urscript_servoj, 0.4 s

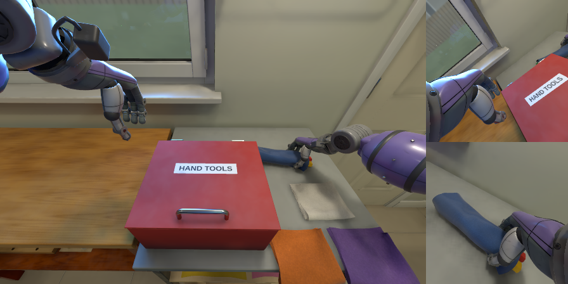R joints 84 60 -75 81 74 -40 24, 586 -315 869, -4 20 -98, 100 5 -3, 47, tips 16 17 124, 21 80 125, 4 79 125, -13 76 122. L joints 109 54 -54 131 75 -103 64, 425 162 1152, -4 0 -100, -100 8 4, 40, tips 15 -20 124, 21 -75 125, 4 -75 125, -13 -75 122. Torso joints 452. Base. Head 0 42. Camera 161 0 1344, 74 0 -67, 0 -100 0
servoj([1.4607, 1.0393, -1.3118, 1.4163, 1.2968, -0.7016, 0.4146]) # right
rq_move(131) # right
set_thumb([0.016, 0.017, 0.124]) # right
set_index([0.021, 0.080, 0.125]) # right
set_middle([0.004, 0.079, 0.125]) # right
set_ring([-0.013, 0.076, 0.122]) # right
servoj([1.8993, 0.9475, -0.9441, 2.2881, 1.3177, -1.7994, 1.1139]) # left
rq_move(149) # left
set_thumb([0.015, -0.020, 0.124]) # left
set_index([0.021, -0.075, 0.125]) # left
set_middle([0.004, -0.075, 0.125]) # left
set_ring([-0.013, -0.075, 0.122]) # left
set_torso([0.452])
set_base([0.000, 0.000, 0.0000])
set_head([-0.0009, 0.7313])

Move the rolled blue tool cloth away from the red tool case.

servoj([1.4309, 1.0925, -1.2866, 1.4023, 1.4192, -0.6744, 0.2499]) # right
rq_move(171) # right
set_thumb([0.015, 0.027, 0.123]) # right
set_index([0.021, 0.075, 0.125]) # right
set_middle([0.004, 0.076, 0.125]) # right
set_ring([-0.013, 0.074, 0.122]) # right
set_index([0.021, -0.074, 0.125]) # left
set_middle([0.004, -0.074, 0.125]) # left
